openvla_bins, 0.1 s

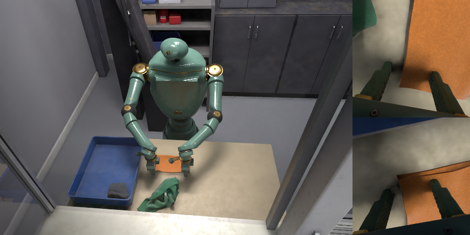R -138 313 1600, 6 64 76, 6 -77 64, 58. L 59 319 1580, 4 65 76, 6 -76 65, 58. Base. Camera 1334, -4 -73 -68

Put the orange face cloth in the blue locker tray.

128 127 130 128 128 128 107 128 128 130 128 128 128 107 128 128 128
